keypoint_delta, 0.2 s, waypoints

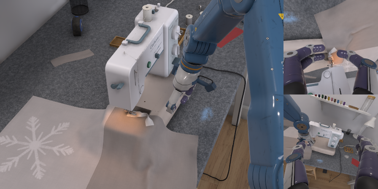R 326 548 905, -89 29 35, 27 -28 92, 126, tips 0 -75 146, 12 74 147, -12 74 147. L 61 820 820, -25 97 0, -49 -13 -86, 26, tips 0 22 129, 12 -21 130, -12 -21 130. Camera 1732, -3 69 73, 100 4 0

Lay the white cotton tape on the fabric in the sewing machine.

done
